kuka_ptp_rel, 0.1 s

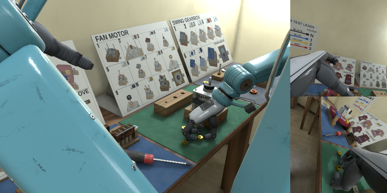R joints 34 39 -77 96 35 -35 12, 368 -102 -4, 0 0 -100, 61 79 0, 15, tips 17 26 106, 17 68 108, 7 43 74. L joints -2 23 50 129 82 -86 33, 357 351 372, 32 -80 -50, -95 -30 -13, 96, tips 15 12 123, 21 -106 124, 4 -106 125. Torso joints 476. Base. Camera 6 528 484, 62 -65 -43, -72 -69 2

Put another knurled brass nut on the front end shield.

R: GRIP(13.7)
R: SET_thumb({thumb_x 0.1, thumb_y 2.1, thumb_z 0.0})
R: SET_index({index_x 0.0, index_y -2.7, index_z -0.1})
